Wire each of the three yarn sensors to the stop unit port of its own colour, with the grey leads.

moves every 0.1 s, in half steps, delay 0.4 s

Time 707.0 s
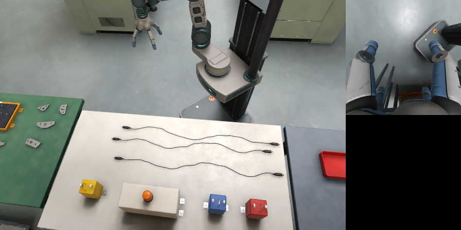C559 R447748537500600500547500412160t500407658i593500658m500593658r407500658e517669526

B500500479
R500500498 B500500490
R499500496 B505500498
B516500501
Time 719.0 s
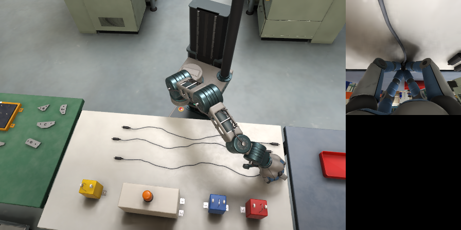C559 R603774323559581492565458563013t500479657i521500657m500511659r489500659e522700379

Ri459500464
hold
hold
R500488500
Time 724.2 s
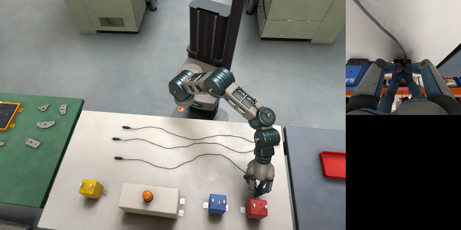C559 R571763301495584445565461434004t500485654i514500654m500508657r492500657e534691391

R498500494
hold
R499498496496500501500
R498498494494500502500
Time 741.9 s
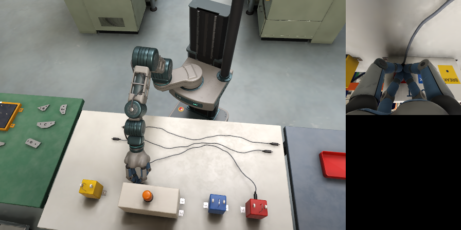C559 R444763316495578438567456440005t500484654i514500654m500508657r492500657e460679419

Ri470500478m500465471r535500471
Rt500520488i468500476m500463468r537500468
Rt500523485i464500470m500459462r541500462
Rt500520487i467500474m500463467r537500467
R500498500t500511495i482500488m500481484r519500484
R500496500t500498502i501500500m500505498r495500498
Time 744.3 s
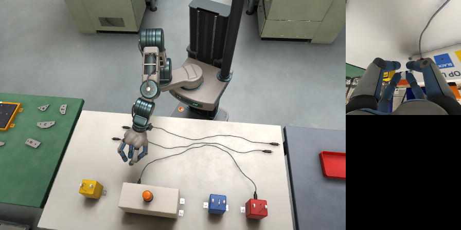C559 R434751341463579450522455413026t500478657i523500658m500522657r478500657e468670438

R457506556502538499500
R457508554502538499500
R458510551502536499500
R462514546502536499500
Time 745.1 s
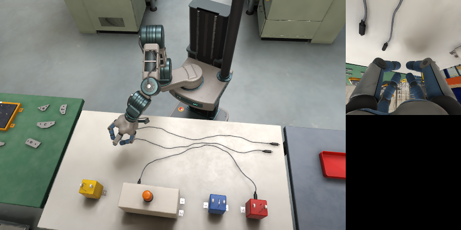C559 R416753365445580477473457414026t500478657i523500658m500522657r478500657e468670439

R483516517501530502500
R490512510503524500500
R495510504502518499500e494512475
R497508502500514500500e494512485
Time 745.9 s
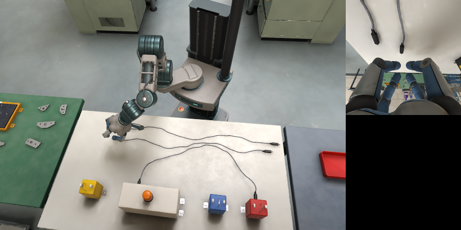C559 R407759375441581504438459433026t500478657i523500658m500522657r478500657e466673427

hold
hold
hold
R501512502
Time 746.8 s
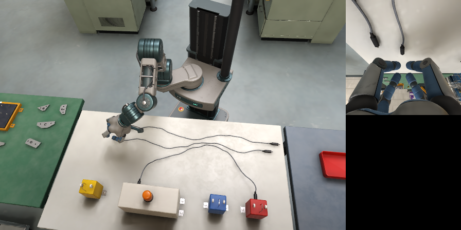C559 R407761376442581507434458437026t500478657i523500658m500522657r478500657e466675425

R500526500
R498516501
hold
Rt500499501
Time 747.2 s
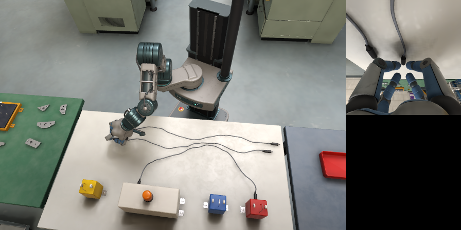C559 R408772376441581507435458437026t500478657i523500658m500522657r478500657e465677421

Rt500498501m500495500r505500500
hold
Rm500495500r505500500
Rm500495500r505500500
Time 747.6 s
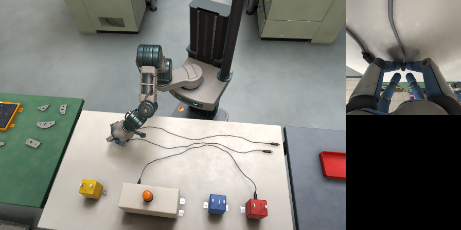C559 R408774376441581507435458437024t500479657i521500657m500522657r478500657e465678420

Rm500495500r505500500
Rm500495500r505500500
Rm500495500r505500500
Rm500495500r505500500
Rm500495500r505500500
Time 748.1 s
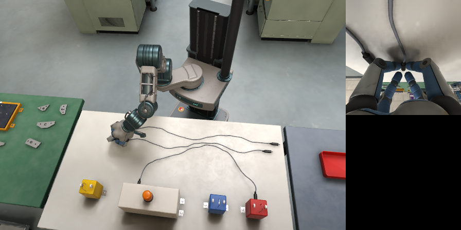C559 R408774376442581507435458437018t500479657i521500657m500516658r484500657e465678420

Rm500494500r506500500
Rt500511495i482500491m500479487r520500487
Rt500524486i464500476m500462468r538500468
Rt500532478i454500461m500453450r547500450
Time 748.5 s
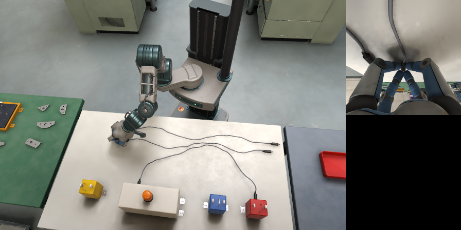C559 R408774376442581507435458437014t500479657i521500657m500512658r489500658e465678420

Rt500526483i461500469m500458460r542500460
Rt500523485i464500472m500459462r541500462
Rt500523484i464500470m500458460r541500460
Rt500524483i463500469m500458459r542500459
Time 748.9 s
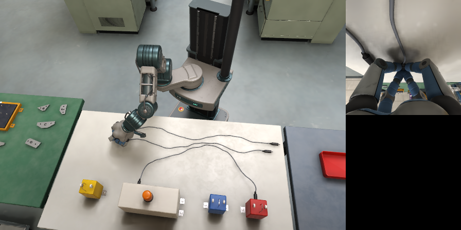C559 R407774376441581507435458437005t500485654i515500654m500508657r492500657e465678420

Ri462500468m500457458r543500458
Rt500525483i462500467m500456457r543500457
Rt500525482i461500466m500456456r544500456
R502494499t500526481i460500465m500455454r544500455
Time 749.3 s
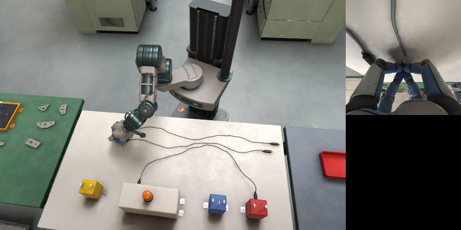C559 R407774376442581507434458437004t500485654i514500654m500508657r492500657e465678420

R503482498i460500464m500455453r545500454
R506464495500496500500t500525483i462500467m500457457r543500457
R515452489500490500500t500520487i468500475m500462466r538500466
R523448483500480500500t500519488i469500477m500463468r537500468
R529452476500470500500t500522485i465500472m500459462r540500462
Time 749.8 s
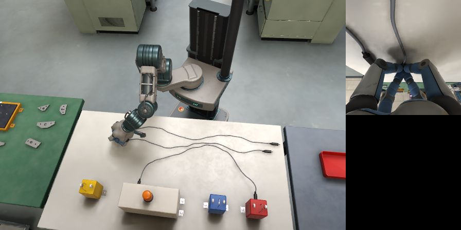C559 R408773376442581507434458437004t500485654i514500654m500508657r492500657e465677421

R533458474502466499500t500525482i461500466m500456456r543500456
R538464470502464499500t500525483i462500468m500456457r543500458
R541468465500464500500t500525482i461500467m500456456r543500457
R544470462500464500500t500525483m500457457
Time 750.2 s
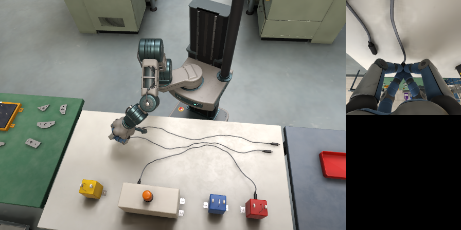C559 R412763372441581499444458429005t500485654i514500654m500508657r492500657e468673428

R549474459500464500500t500522485i465500472m500460462r540500463
R550476456500466500500t500518489i471500479m500465470r535500471
R553480454502464499500
R554482453502464499500
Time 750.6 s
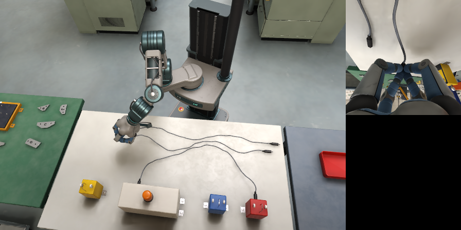C559 R421756365444581484464459416004t500485654i514500654m500508657r492500657e470671434

R553484451500464500500
R554486448499464498500
R554488448499464498500
R552490449500464500500
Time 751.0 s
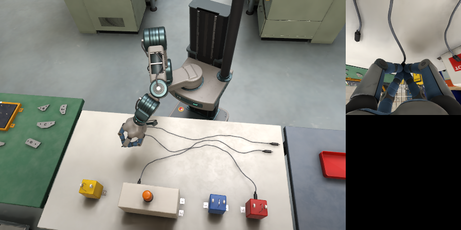C559 R432751355450582471487460409005t500485654i514500654m500508657r492500657e471670437

R551492448500464500500
R548496447500464497500
R545498450500464497500
R542498452500464500500t500521486i467500474m500461465r539500465
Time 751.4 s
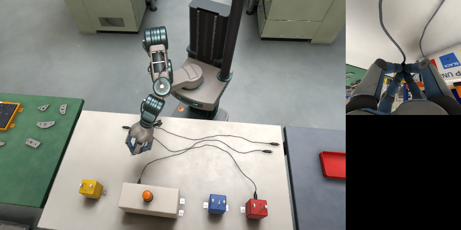C559 R443749344459582459511460409005t500485654i514500654m500509657r492500657e472669436

R537500453500464500500t500520487i467500475m500461466r538500466
R534502455499464498500t500518489i471500479m500465471r535500471
R528502460499466498500t500519488i469500477m500463468r537500468
R519502469499472498500t500522485i465500472m500459462r540500463
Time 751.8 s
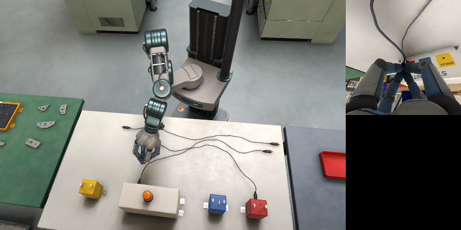C559 R454748333472582451534460415005t500485654i514500654m500508657r492500657e473670432

R513504473500476500500m500459463
R509504478500482500500t500518489i471500479m500465471r535500471
R507504482500486500500
R504504485499490498500
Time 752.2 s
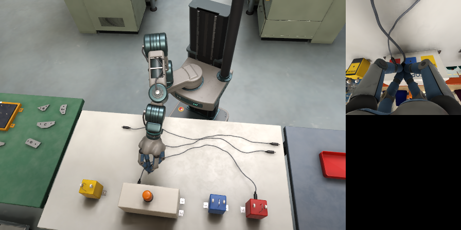C559 R460749324485582445553460425005t500485654i514500654m500508657r492500657e472671428

R502504486499492498500
R499502488
R500502493500498500500
R499502496
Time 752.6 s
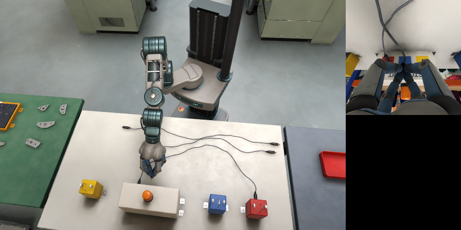C559 R462750320491582444561460431005t500485654i514500654m500509657r492500657e471673425

hold
hold
hold
R500510500
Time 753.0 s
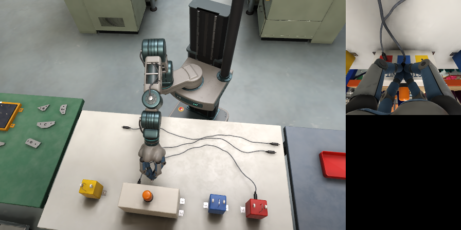C559 R462750318492582444562460433005t500485654i514500654m500509657r492500657e470673423

R500522500500498500500
R502534499503498500500
R502542499503498500500
R502546493502498499500e495516479
R500544490502498499500e493520478
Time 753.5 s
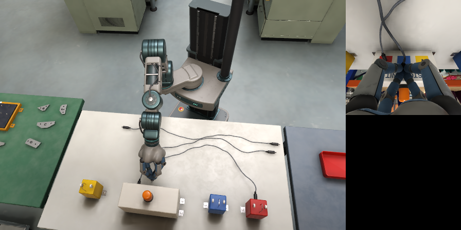C559 R462752318493582444562460433005t500485654i514500654m500509657r492500657e470674423

R499530488
R501514487
R501504487
R497500490
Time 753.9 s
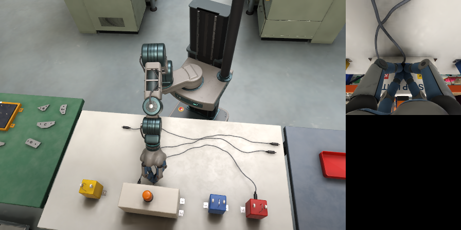C559 R462761317494583445563461433005t500485654i514500654m500509657r492500657e469677418

R498500491
R500498493
hold
R499500496
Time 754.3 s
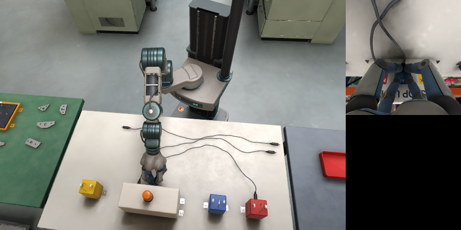C559 R462763314494583445563461433005t500485654i514500654m500509657r492500657e469678415

R500500493497500500500t500521486i467500474m500461465r539500465
R500500493494500502500t500524484i463500469m500457459r542500460
R500498493491500502500t500527481i460500464m500454453r545500454
R500500493488500501500
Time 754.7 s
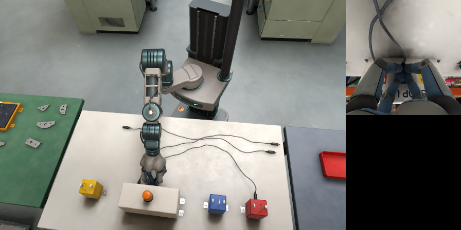C559 R462763314494584445563461433005t500485654i514500654m500509657r492500657e469678415

R501498492488500501500
R500498490488500501500
R499496486
R500496483
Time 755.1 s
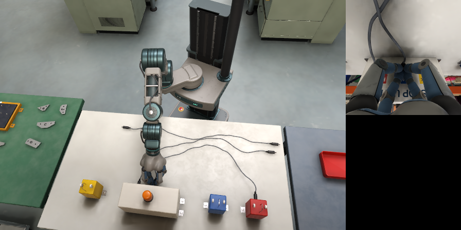C559 R461763313493581442564458435004t500485654i514500654m500508657r493500657e469678416

R501496477
R499496478
hold
hold
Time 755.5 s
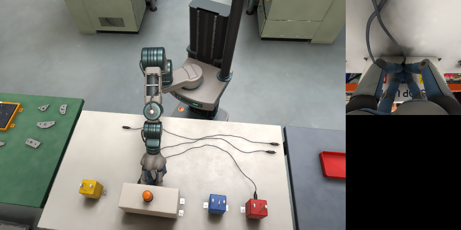C559 R461763312493579439564456437005t500485654i514500654m500508657r493500657e469678416

R501496487
R501498492
R501498494
R502498499
R500498500
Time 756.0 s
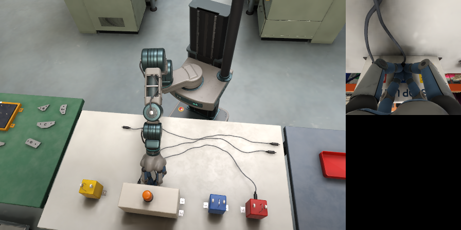C559 R461763312493579439564457436005t500485654i514500654m500508657r493500657e469678415

R501498502
R502498503
R501498504
hold
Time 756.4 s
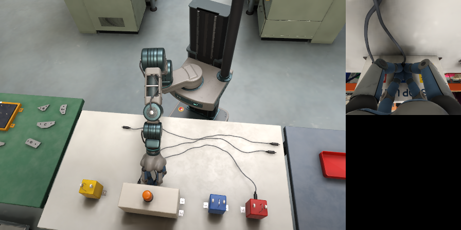C559 R461763312493578438564456437004t500485654i514500654m500508657r493500657e469678416

hold
R501498502t500524484i463500469m500458460r541500460
R502496499t500513493i478500486m500477481r522500481
R501490502t500498501i499500500m500503497r496500497
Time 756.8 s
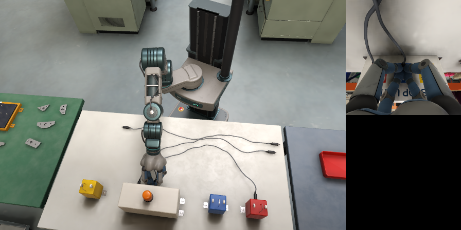C559 R461763312493578438564455437005t500485654i514500654m500508657r493500657e469678416

R501486504t500493503i508500503m500514500r485500501
R502478513t500492504i509500504m500513502
R501472519500498500500
R504472519500492500500t500498501i503500501m500504501r496500501
R509480518501484502500t500501500
R527482523501474502500
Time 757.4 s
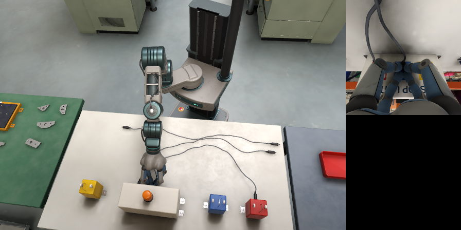C559 R462761313493578438564455437021t500479657i520500656m500518656r481500656e469677418

R547480530500468500500
R568480535500464500500
R583482536503464500500
R594486533503468500500
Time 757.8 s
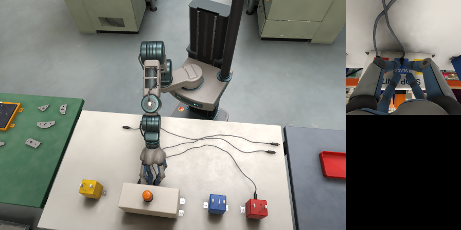C559 R465756317499578437571456444026t500477658i522500657m500522657r478500657e468675424

R597492531501470502500
R597494528500472500500
R599494527502474499500
R601496525502474499500
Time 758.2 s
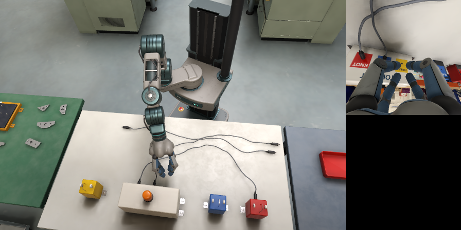C559 R481752325514578440582457463026t500478658i522500657m500522657r478500657e469672430

R601498525503476500500
R599498524501478502500
R601500523500478500500
R601502523500476500500
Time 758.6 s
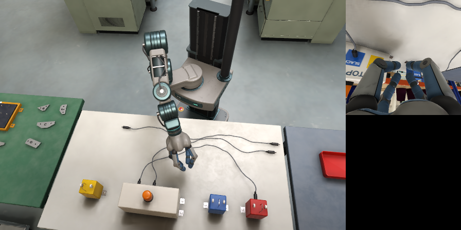C559 R503751331525579444588457480026t500478658i522500657m500522657r478500657e473671432

R600502521502476499500
R603502521502478499500
R601502523500478500500
R600502521500478500500
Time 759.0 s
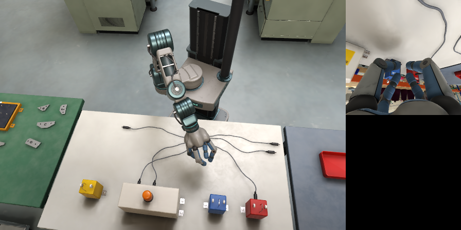C559 R524751336534579449591458494026t500478658i522500657m500522657r478500657e478671431

R599504519500478500500
R601506520501476502500
R601506520501476502500
R600508518500476500500
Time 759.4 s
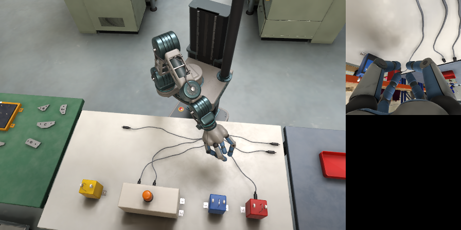C559 R545751341541579456590458509026t500478658i522500657m500522657r478500657e484671426

R602508517502474499500
R603510519502472499500e549522462
R600512518500470500500
R595514517500468500500
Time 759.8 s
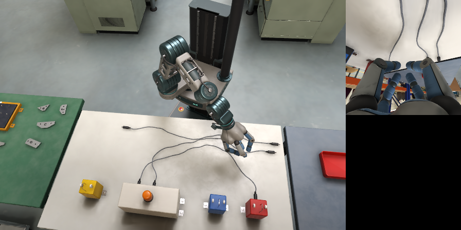C559 R567753345548580464588459524026t500478658i522500657m500522657r478500657e493673419

R588516515500466500500
R567516510500468500500
R545512507502474499500
R525510504502480499500
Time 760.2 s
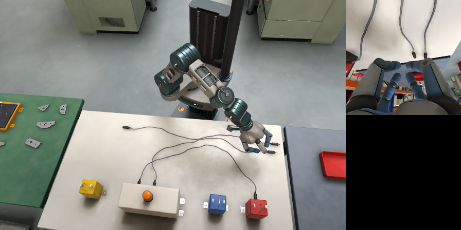C559 R588755349554581476581459542026t500478658i522500657m500522657r478500657e504677411

R516510501500484500500
R508506501500486500500
R503504500500490500500
R502504499
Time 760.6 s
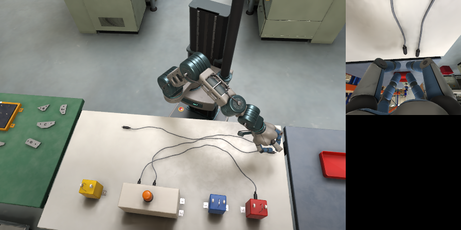C559 R599758351557581487571458557026t500478658i522500657m500522657r478500657e511681403

R500502500500496500500
hold
hold
hold
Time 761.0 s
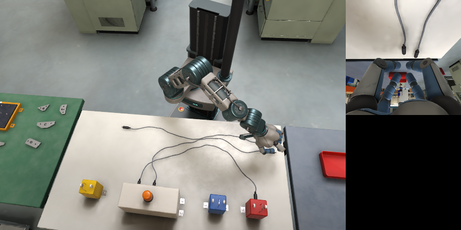C559 R600759351558581491567459562026t500478658i522500657m500522657r478500657e513683401

hold
R500502500
R500508500
R501520502
R501536502
R501552502
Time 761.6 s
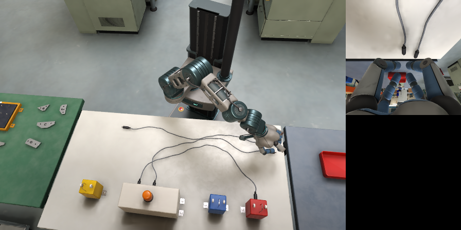C559 R600759351558581492566459563026t500478658i522500657m500522657r478500657e513683401

R501556502
R500546500
R498532501
R498520501
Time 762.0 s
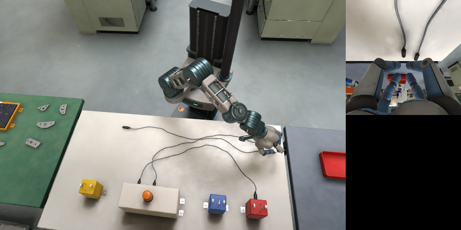C559 R601765351558581492566459563026t500478658i522500657m500522657r478500657e514685399

R500512500
Rt500499500
Rt500498500
Rt500499500i502500501m500495500r505500500
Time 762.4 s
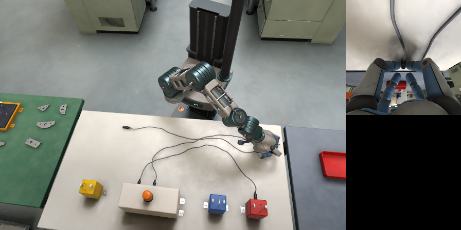C559 R601774351558581492566459563025t500478658i522500657m500522657r478500657e516687398

hold
Rt500498501m500495500r505500500
Rm500495500r505500500
Rm500495500r505500500
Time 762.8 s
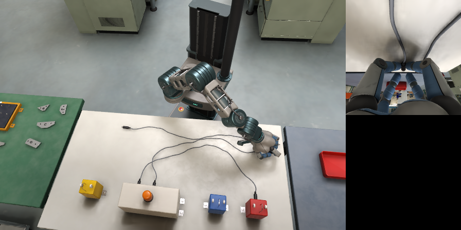C559 R601774351558581492566459563024t500479657i521500656m500522657r478500657e516688398

Rm500495500r505500500
Rm500495500r505500500
Rm500495500r505500500
Rm500495500r505500500
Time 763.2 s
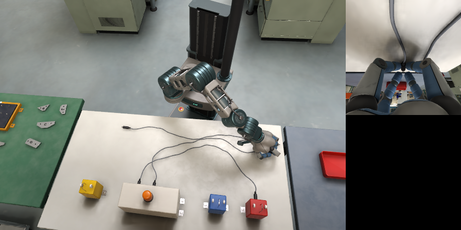C559 R601774351558581492566459563018t500479657i521500656m500516658r484500657e516688398

Rm500494500r506500500
Rt500511495i483500491m500479487r520500487
Rt500524486i465500476m500462468r538500468
Rt500532477i455500461m500453450r547500450
